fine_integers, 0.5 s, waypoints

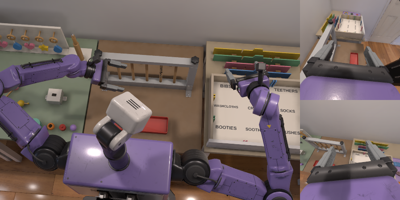R 412 -390 582, 83 21 -52, 31 -95 11, 94. L 437 57 385, 4 -92 -39, -100 -1 -8, 94. Base. Camera -187 -130 1648, 39 4 -92, 10 -99 -1
41184,-39037,58196,-26387,-5025,-15127,9400,43652,5682,38524,14828,-15423,10699,9400,0,0,0

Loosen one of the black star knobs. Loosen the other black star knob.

46070,-35612,52784,-25385,3891,-10644,9400,48270,6358,37203,14803,-16913,17474,9400,1,0,-2
